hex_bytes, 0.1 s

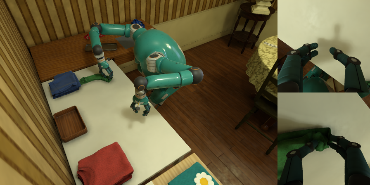R -254 926 1107, 19 98 -9, 88 -21 -43, 31, tips 0 -25 145, 12 24 147, -12 24 146. L 5 856 692, 0 100 1, -97 0 25, 30, tips 0 24 146, 12 -23 146, -12 -23 147. Base. Camera 958, 0 71 71, 100 1 0

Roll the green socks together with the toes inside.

8077E67F28CE81A7F8C30800800800800800800800800800800800800800800800C28800800800800800800800800800800800800
